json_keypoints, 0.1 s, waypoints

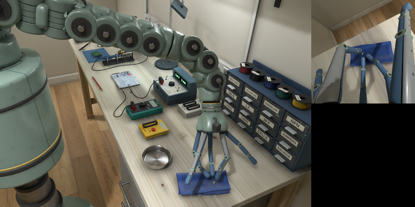R 133 -639 42, -47 -22 -86, 48 75 -46, 19, tips 0 -15 192, 136 -44 168, 9 13 192, -9 13 192, -138 -45 166. Camera -424 -658 665, 77 29 -56, 35 -94 0
{"arm": {"points": [189.0, -612.2, 144.2, 123.7, -653.3, 50.4, 142.3, -624.5, 32.7], "thumb": [0.0, -15.2, 191.6], "index": [135.6, -44.1, 168.2], "middle": [9.3, 12.8, 191.7], "ring": [-9.1, 12.5, 191.8], "little": [-137.8, -44.8, 165.7]}}

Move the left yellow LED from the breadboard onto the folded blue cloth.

{"arm": {"points": [190.6, -610.9, 157.3, 125.1, -651.6, 63.3, 143.8, -622.7, 45.7], "thumb": [0.0, -15.3, 191.6], "index": [139.3, -45.0, 164.5], "middle": [9.6, 12.7, 191.7], "ring": [-9.0, 12.9, 191.8], "little": [-137.6, -44.4, 165.9]}}
